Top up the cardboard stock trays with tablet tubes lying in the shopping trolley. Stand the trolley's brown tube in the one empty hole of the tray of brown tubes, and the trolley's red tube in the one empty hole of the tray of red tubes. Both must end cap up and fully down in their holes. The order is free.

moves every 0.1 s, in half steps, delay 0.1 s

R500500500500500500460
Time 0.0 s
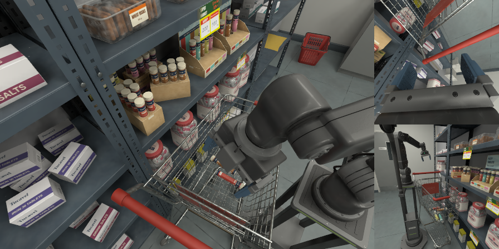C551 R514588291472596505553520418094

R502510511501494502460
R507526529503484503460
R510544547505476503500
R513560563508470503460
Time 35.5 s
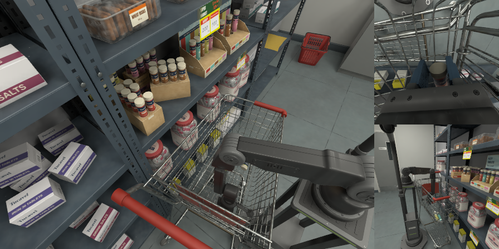C551 R533749308496598479469479407038

hold
hold
hold
hold
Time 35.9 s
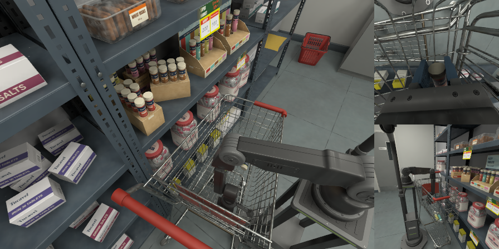C551 R533749308496598479469479407032

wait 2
R508480512
R514458525497500503500
R515434535494494511500
R513416539490486516500
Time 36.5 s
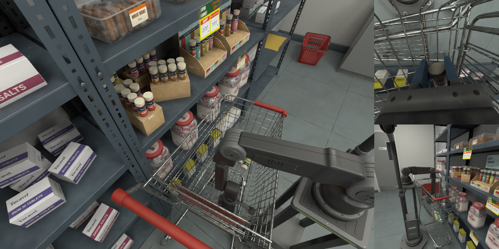C551 R535744310495597478469478407032

R509406537492480521500
R508406533496474522500
R507410529501470523500
R503416524504468523500
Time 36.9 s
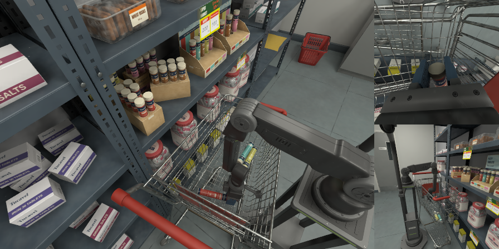C551 R537725318485595472487470406032

R500422521506468522500
R499426520509470522500
R499428517511470522500
R498430515511470522500
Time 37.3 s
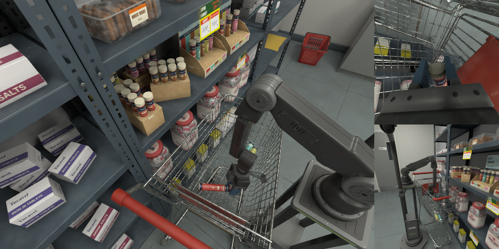C551 R537707323476593472514475404032

R498434515513470521500
R496438514513472521500
R495440512514472519500
R495444510516470518500
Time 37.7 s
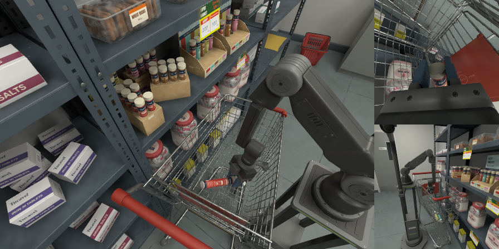C551 R537692327467591474538488408032

R494448508517470517500
R491450508517472517500
R491452508517472517500
R491452508519472515500
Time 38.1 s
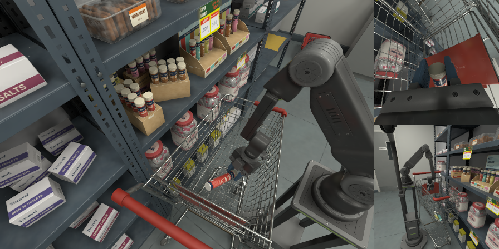C551 R535681329461589478558506419032

R492454507519472515500
R490456506519470515500
R488458508520472514500
R488458508522472516500
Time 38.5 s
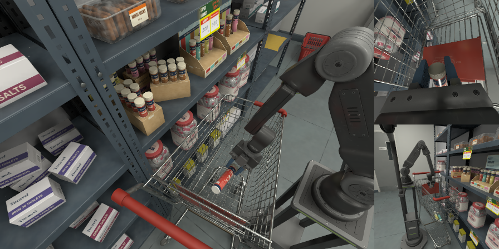C551 R533670330455587482573524436032

R489458509522472516500
R488458511520472514500
R487460509520472514500
R485460510522472516500
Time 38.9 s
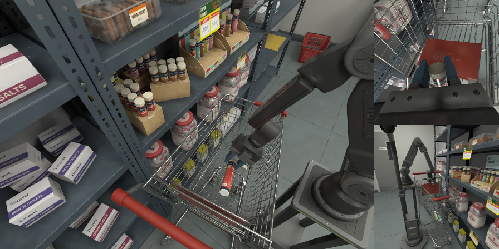C551 R531661332449585486581541458032

R486460512523472514500
R485460513522474513500
R482460513522474513500
R483460515522472513500
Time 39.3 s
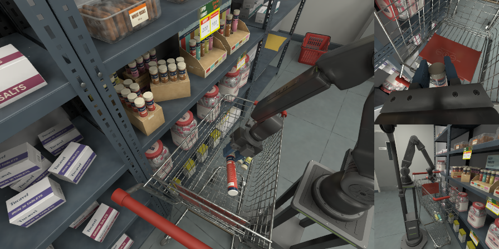C551 R528653335443581489582555483032

R482460516522472513500
R482462516522472513500
R482462519522472513500
R482462519522472513500
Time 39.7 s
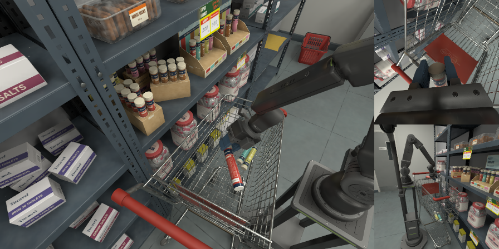C551 R524644338438578489577563511032

R480462520522474513500
R479462518522472513500
R477462520522472513500
R479464521522472513500
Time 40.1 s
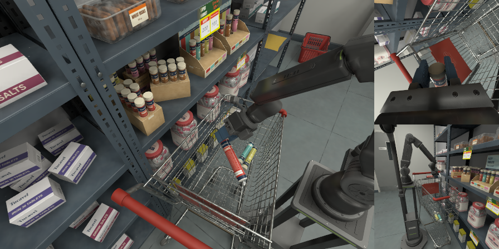C551 R520636342433573488565566537032

R477466523522472513500
R477466525521472511500
R477466525522472510500
R476468524522472510500
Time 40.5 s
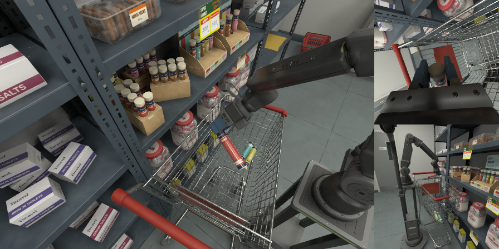C551 R515628347429569485549563561032

R476468524521470511500
R477468525521470511500
R477470525521470511500
R477472525521470511500
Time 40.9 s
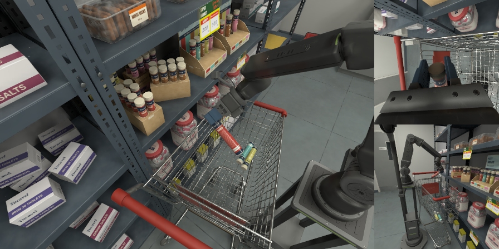C551 R510621353428566480528554579032

R474472525519470510500
R474472525519470510500
R477474525521470511500
R477476525521470511500
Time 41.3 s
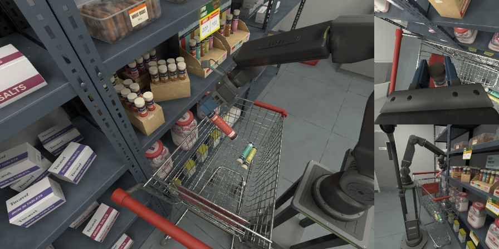C551 R504615358428564473504542591032

R477476525519470510500
R477476525519470510500
R477476525521470511500
R477478525521470511500
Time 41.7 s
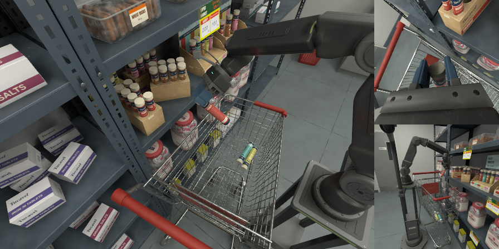C551 R499609364430563466480527594032

R479480524519470510500
R479480524519470510500
R480480523521470511500
R483482520519472510500
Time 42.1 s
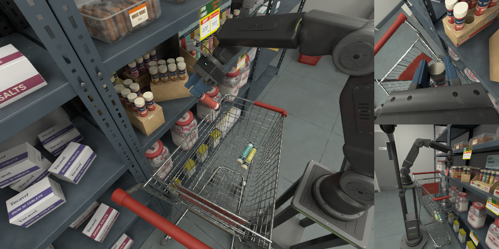C551 R494605369434563460456511589032

R489490512512484505500
hold
hold
R500500500500500500500
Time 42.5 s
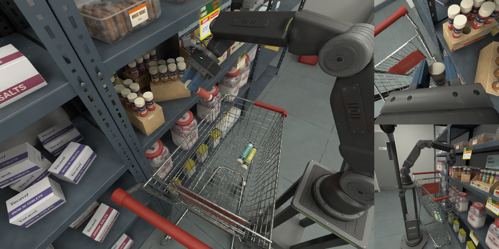C551 R492603372436564458445500583032

R498498501500500503500
R488492511495506512500
R477486520490514522500
R472482522487518527500
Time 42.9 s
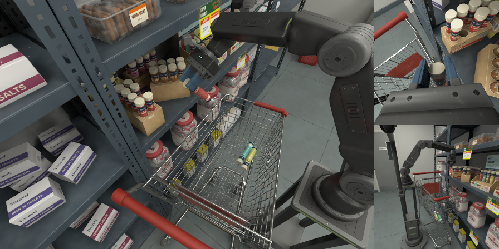C551 R490601374431559458447499585032

R470480524485518529500
R471480525485518529500
R471480525488520529500
R470478526488520529500
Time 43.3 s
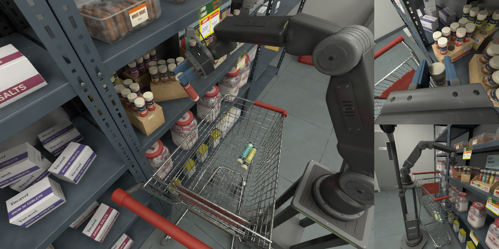C551 R484597379415538463460498592032

R470478526487518527500
R470480526487518527500
R467478526487518527500
R467478523485518529500
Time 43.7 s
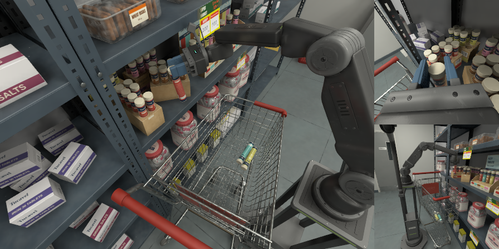C551 R477593385405515474474500596032

R466480522485518529500
R463480519485518529500
R461480516485518529500
R456482504486516526500
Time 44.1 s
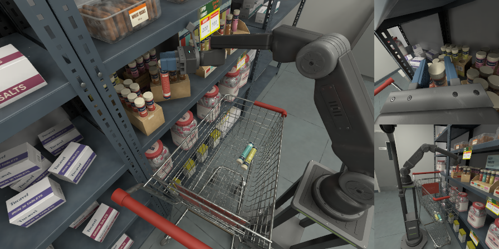C551 R469588389401492487486507599032

R451486493487514522500
R454494481492510515500
R466500474
R473504473
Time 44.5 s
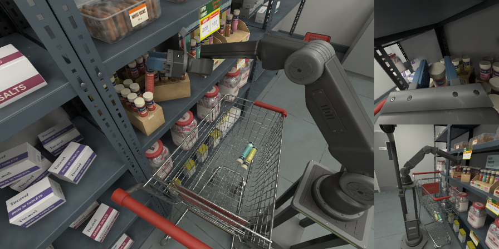C551 R459586387403478496493513599032

R479504476
R487504485
hold
hold
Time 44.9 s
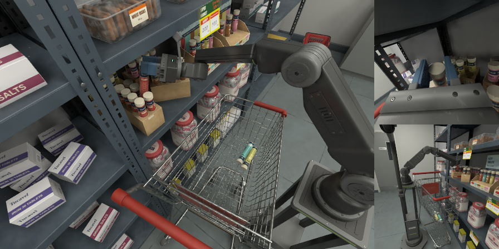C551 R455587383403478496494513599032

hold
R500500500498500501509
R500504500
R498508501
R498508501
R501506502
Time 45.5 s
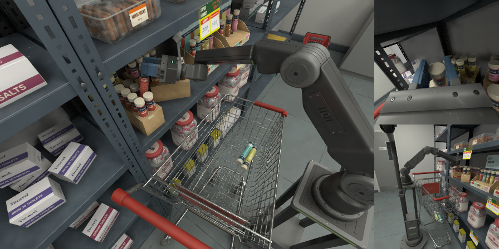C551 R455588383403477497493513599032

R505506503
R508504503
R510504505
R507504505
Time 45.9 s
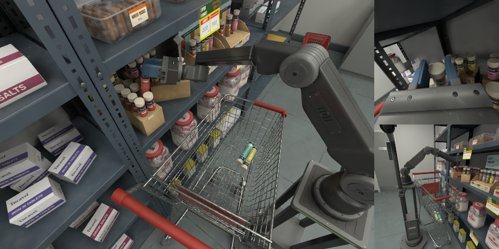C551 R456589383403477497493513599033

R503508503
R497508500
R495508497500500497500
R492506494502500496500
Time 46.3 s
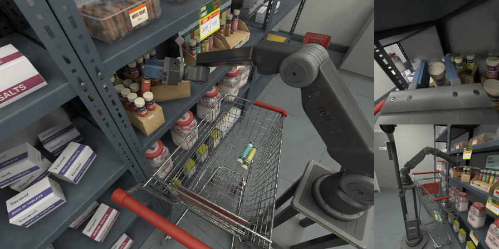C551 R457591384403477497493513599033

R492504494503500497500
R495502497
hold
hold
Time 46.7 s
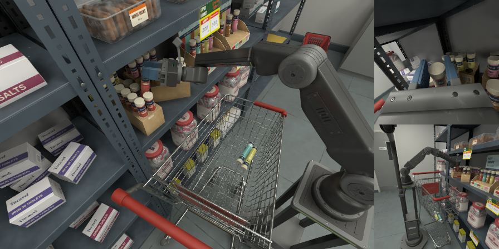C551 R455592383402479496494512599033

R491506492505498493500
R481512487508498485500
R476516484511500482500
R476518484513502481500
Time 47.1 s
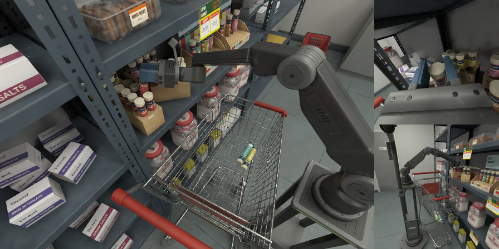C551 R453594381401487495493508599033

R477522483513500481500
R480526486512500484500
R488530492508500491500
R496528495
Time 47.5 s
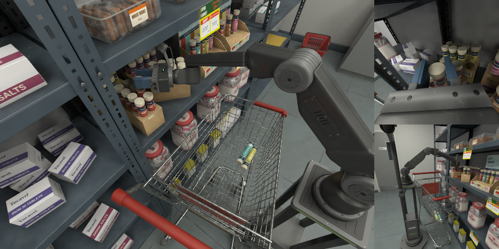C551 R448599378400500494494500600033

R500526500
R500522500500500500514
hold
R500502500
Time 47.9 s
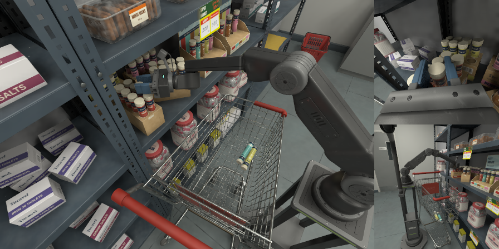C551 R448604378400500494494500600033

hold
hold
hold
hold
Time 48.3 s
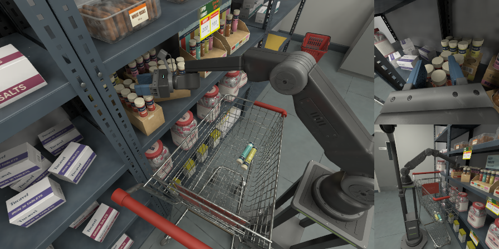C551 R448604378400500494494500600047

hold
R523494501
R547486502
R568480502502498496500
R581478498503492492540
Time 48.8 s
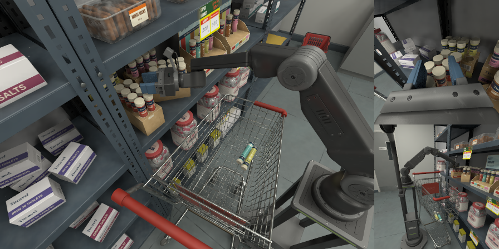C551 R454602378400501494494500600047

R587482490507484483540
R585488484510480478540
R576492481512478474540
R569494479510476472540
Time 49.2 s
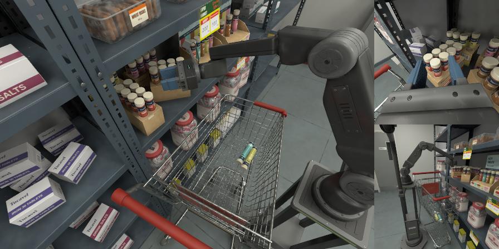C551 R473598376402514483483495598050

R561496478510476472539
R557500480509478471500
R554500479509478471500
R552498478509478471500
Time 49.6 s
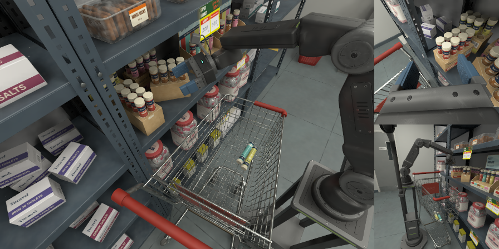C551 R486598371412535469465494594086

R551500479509478471500
R549500481508480469500
R547500480508480469500
R541500483509482471500
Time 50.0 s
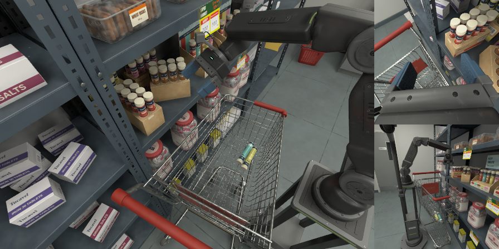C551 R497597367427555460450498587094

R526500490505490482500
hold
hold
hold
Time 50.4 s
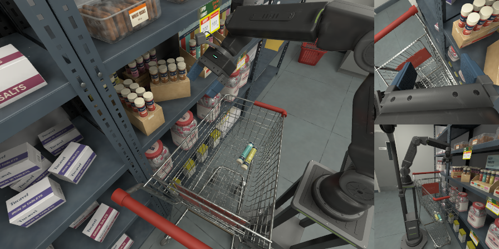C551 R502597365436564457445501583094

hold
hold
hold
hold
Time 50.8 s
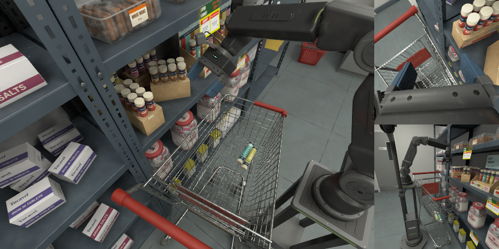C551 R502597365436564457445501583094

hold
hold
hold
hold
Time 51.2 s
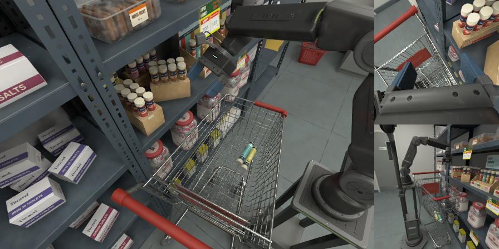C551 R502597365436564457445501583094

done
